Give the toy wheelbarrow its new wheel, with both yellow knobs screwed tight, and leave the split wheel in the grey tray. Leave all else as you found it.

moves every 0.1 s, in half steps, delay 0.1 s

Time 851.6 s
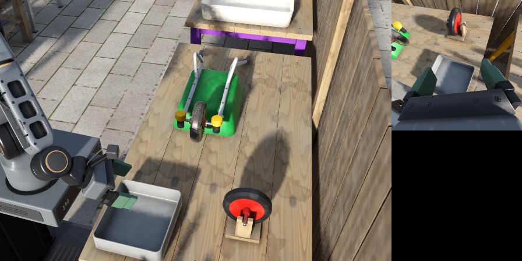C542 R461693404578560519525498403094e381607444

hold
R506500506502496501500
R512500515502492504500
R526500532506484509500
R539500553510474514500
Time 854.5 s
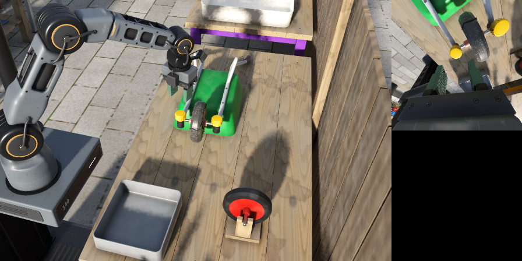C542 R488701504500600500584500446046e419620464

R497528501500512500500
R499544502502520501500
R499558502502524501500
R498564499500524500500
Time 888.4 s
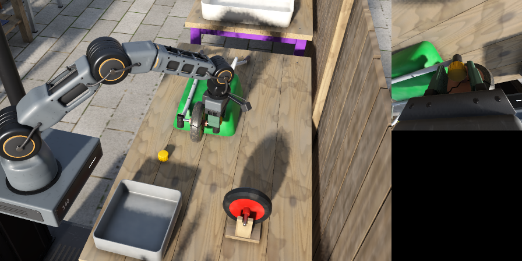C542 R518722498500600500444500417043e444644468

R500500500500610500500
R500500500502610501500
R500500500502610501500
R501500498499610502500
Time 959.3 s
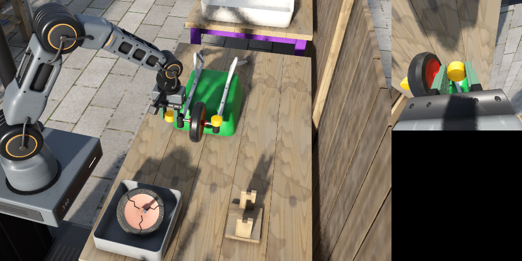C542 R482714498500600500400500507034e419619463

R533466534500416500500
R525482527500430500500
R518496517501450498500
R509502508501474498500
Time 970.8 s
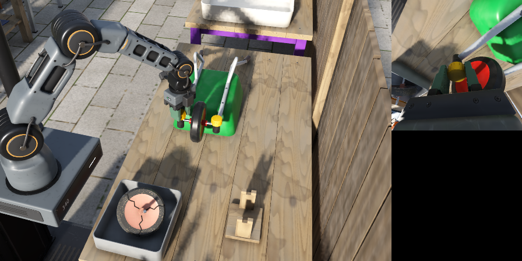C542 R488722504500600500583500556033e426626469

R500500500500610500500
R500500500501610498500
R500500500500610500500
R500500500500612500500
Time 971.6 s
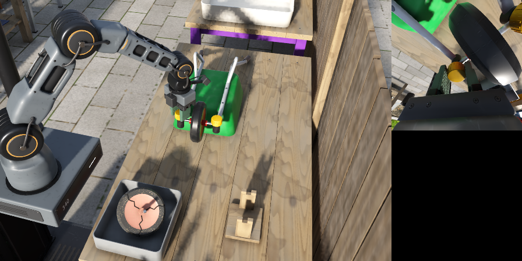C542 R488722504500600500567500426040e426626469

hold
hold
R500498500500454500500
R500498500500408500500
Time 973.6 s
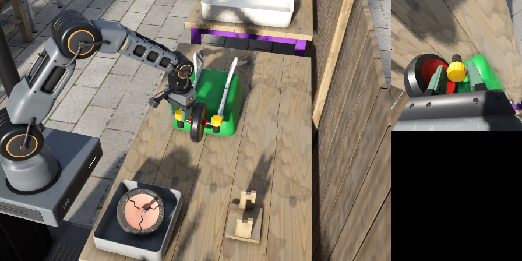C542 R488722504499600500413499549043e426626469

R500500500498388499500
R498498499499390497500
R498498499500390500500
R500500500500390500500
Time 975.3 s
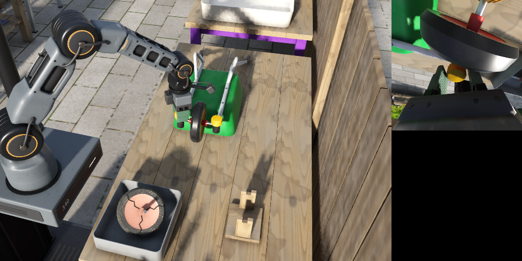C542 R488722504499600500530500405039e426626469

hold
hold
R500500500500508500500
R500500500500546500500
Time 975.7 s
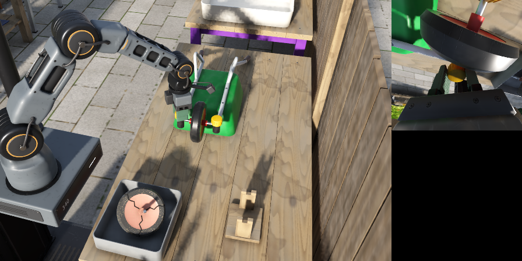C542 R488722504500600500529500404034e426626469

R500500500500588500500
R500500500500606500500
R500500500500610500500
R500500500500610500500
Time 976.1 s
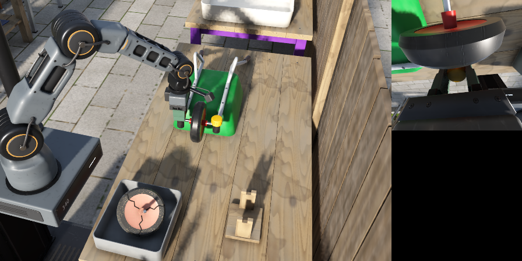C542 R488722504500600500466500406034e426626469

R500500500500612500500
R500500500500612500500
R500500500500610500500
R500500500500610500500
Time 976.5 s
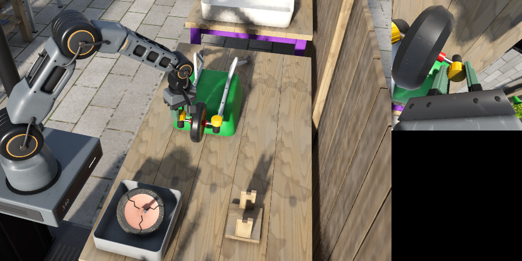C542 R488722504500600500407500463034e426626469

R500500500500610500500
R500500500500610500500
R500500500500610500500
R500500500500610500500
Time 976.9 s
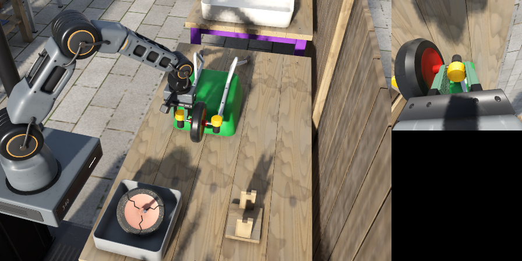C542 R488722504500600500410500544034e426626469

R500500500500610500500
R500500500500612500500
R500500500500610500500
R500500500501610498500
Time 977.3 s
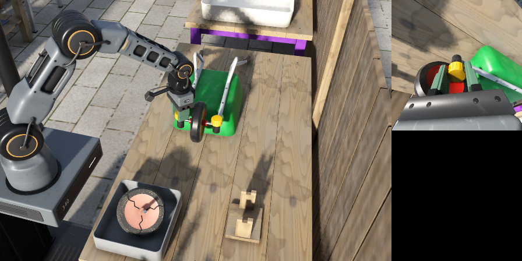C542 R488722504500600499472500596034e426626469

R500500500501612498500
R500500500502610501500
R500500500502610501500
R500500500501610498500
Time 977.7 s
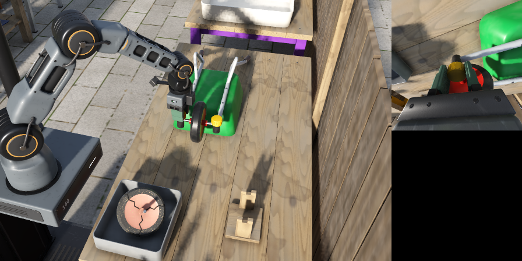C542 R488722504500600500553501585034e426626469

R500500500501610498500
R500500500501610498500
R500500500501610498500
R500500500501610498500
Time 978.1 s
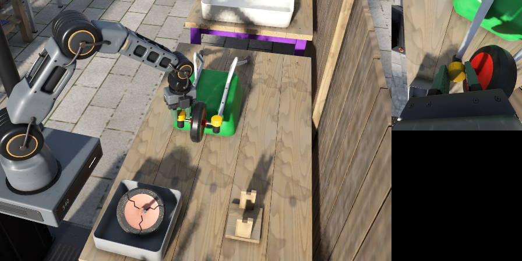C542 R488723504500600499598501517034e427626469

R500500500501610498500
R500500500501610498500
R500500500501602498510
R500500500500564500500
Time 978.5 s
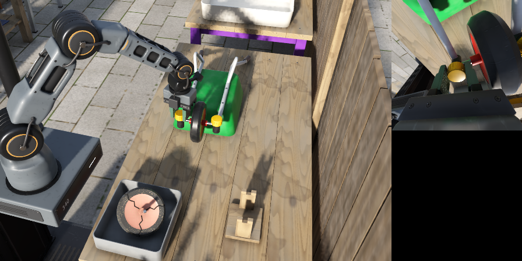C542 R488723504500600500580500439034e426626469

R500500500500522500500
hold
hold
hold
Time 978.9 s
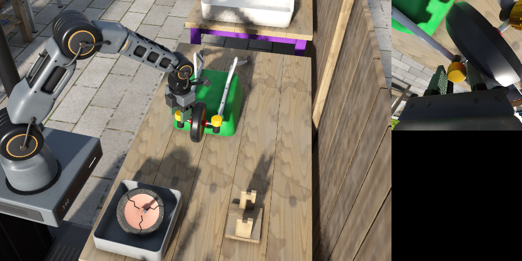C542 R488723504499600500567500426044e427626469

R500498500500454500500
R500498500500408500500
R500500500501394498500
R500500500500392500500
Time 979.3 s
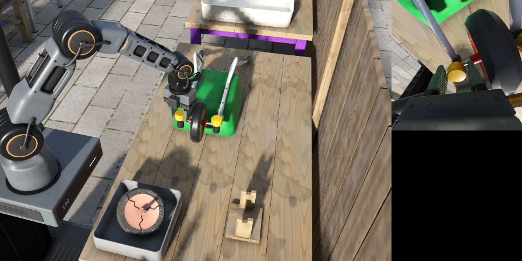C542 R488723504500600500596500471044e426626469

R500500500500392500500
R500500500500390500500
R498500499500392500500
R500500500500392500500
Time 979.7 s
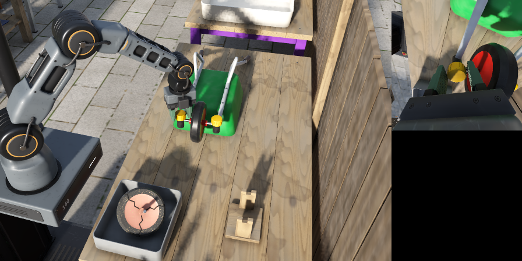C542 R487723504500600500586500551044e426626469

R500500500500392500500
R500500500500392500500
R500500500500390500500
R500500500500392500500
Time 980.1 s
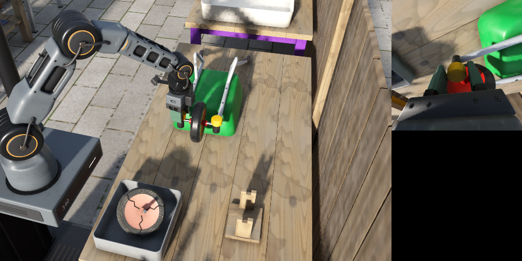C542 R488723505500600500522500598044e426626469

R500500500500392500500
R500500500500392500500
R500500500500392500500
R500500500500398500500
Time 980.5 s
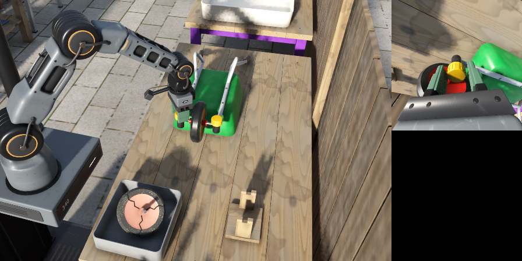C542 R488723505499600500443500582044e427626469

R500500500501436498500
hold
hold
R499498497500500500480
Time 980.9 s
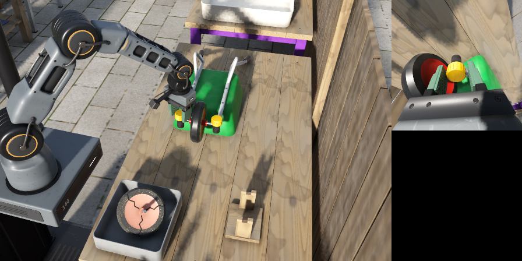C542 R488723505500600500423500563044e426626469

hold
R500500500
hold
hold
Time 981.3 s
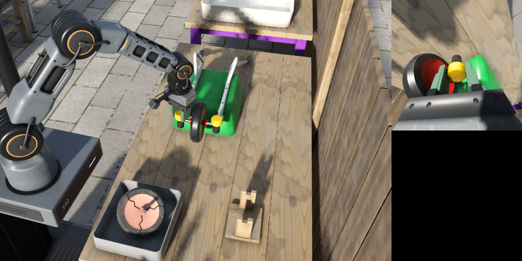C542 R488722504500600500422500563034e426626469

hold
R500500500500508500500
R500500500499544502500
R500500500499582502500
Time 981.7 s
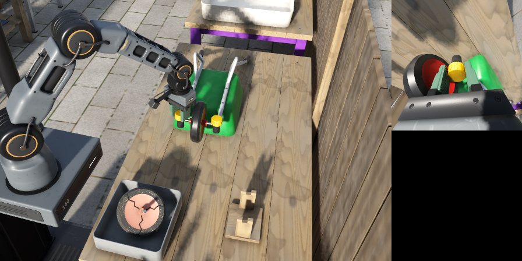C542 R488722504500600500432500574034e426626469

R500500500500598500500
R500500500500600500500
R500500500500600500500
R500500500500602500500
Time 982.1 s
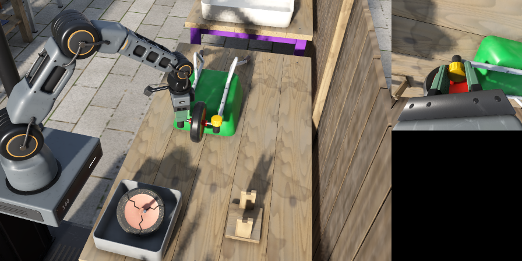C542 R487723504500600500501500600034e426626469

R500500500502602501500
R500500500502602501500
R500500500500602500500
R500500500500602500500
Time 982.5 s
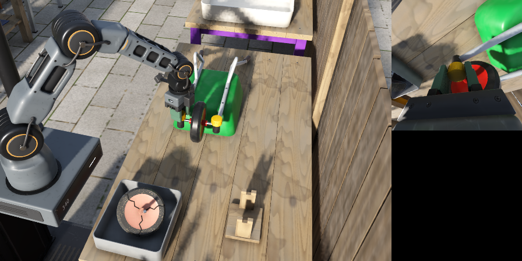C542 R488723504500600499570500571034e426626469

R500500500502602501500
R500500500500602500500
R500500500500602500500
R500500500501596498500
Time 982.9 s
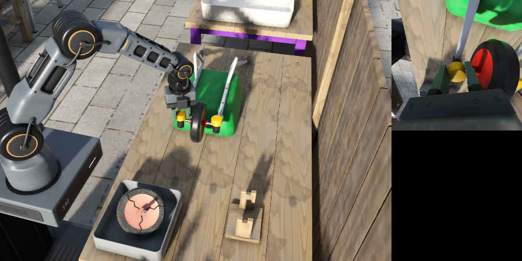C542 R488723505500600500600500502034e427626469

R498500499501560498500
hold
R501500498500506500500
hold
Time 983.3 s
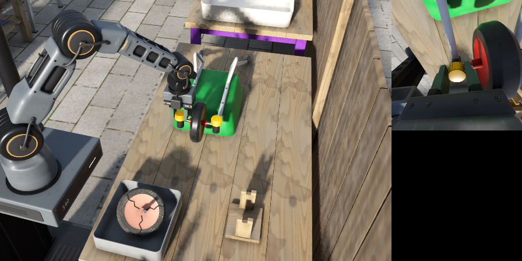C542 R487723505500600500597500477034e426626469

hold
R501500498500524500500
R500500500500540500500
R500500500500530500500
hold
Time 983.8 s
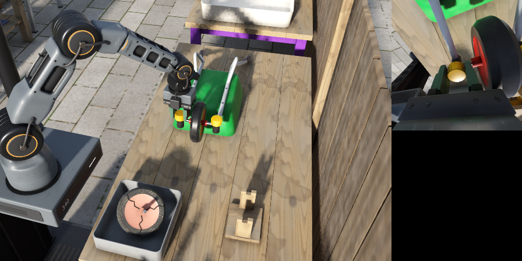C542 R487723504500600500593500462034e426626469

hold
R500500500500504500512
hold
hold
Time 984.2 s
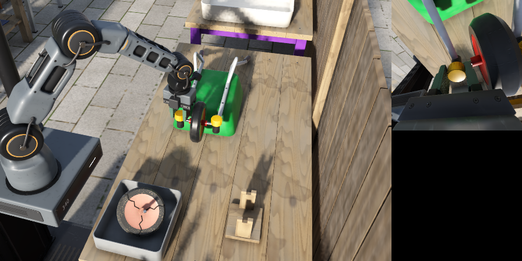C542 R487723504500600500592500461038e426626469

hold
hold
hold
R500474500
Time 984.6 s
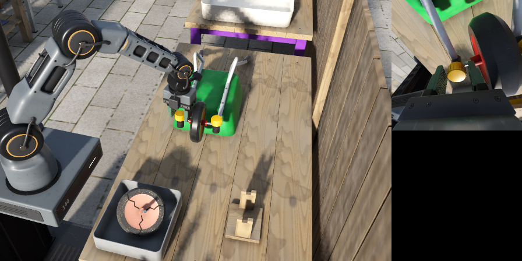C542 R488723504500600500591500459046e426626469

R500448500
R498428499
R497420498502500497524
R490408493508500488500
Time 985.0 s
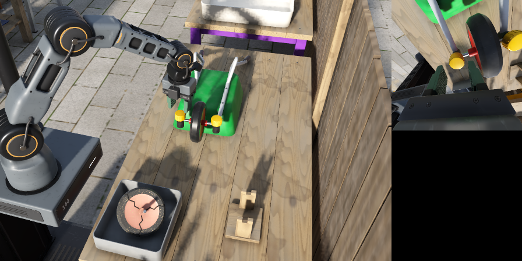C542 R487708504501600501591499459046e421621466

R482398488512500479500
R472398484516500472500
R470402484517500471500
R477418487515500474500
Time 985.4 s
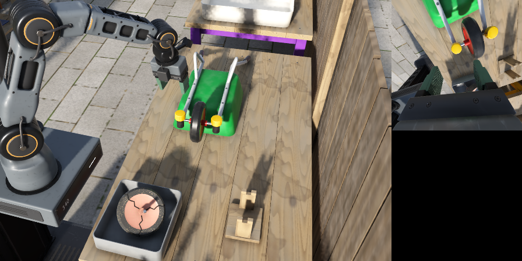C542 R482686501520597512590486459070e402610455

R488438492511500481500
R497468498505500489500
R500490500
hold
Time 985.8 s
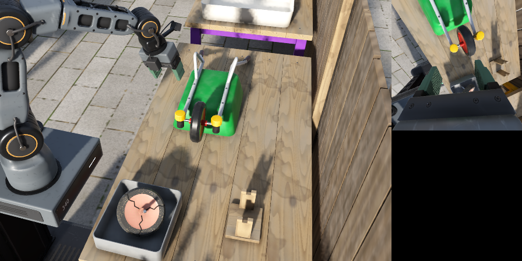C542 R480678500530594517588480458070e395608451

hold
hold
hold
hold
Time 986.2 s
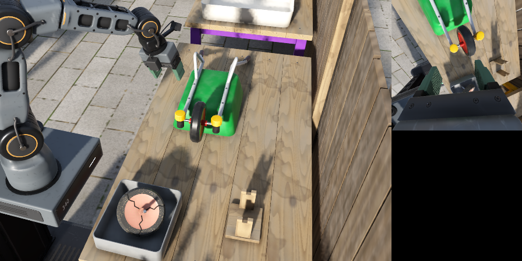C542 R481678500530594517588480458070e395608451

hold
hold
hold
hold
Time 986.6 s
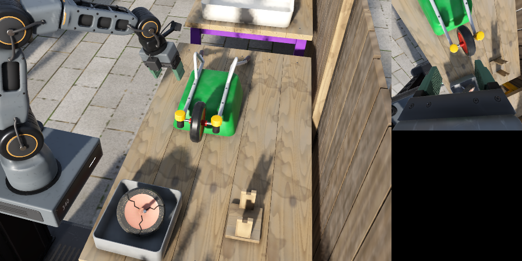C542 R481678500530594517588480458070e395608451

done
